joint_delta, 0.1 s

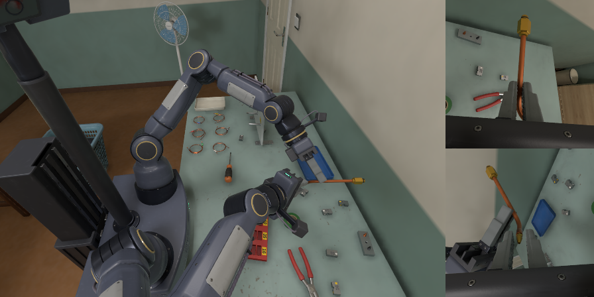R joints 58 40 90 121 79 -29 143, 513 -92 339, 74 50 -45, -38 -24 -89, 16. L joints 9 44 50 85 -40 33 -139, 585 -60 324, 42 -64 -65, -23 -76 60, 7. Torso joints 545. Base. Camera 301 -457 835, 4 74 -67, 99 -10 -6

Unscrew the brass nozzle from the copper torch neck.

R499498499499506502488484 L498501498501499497502493
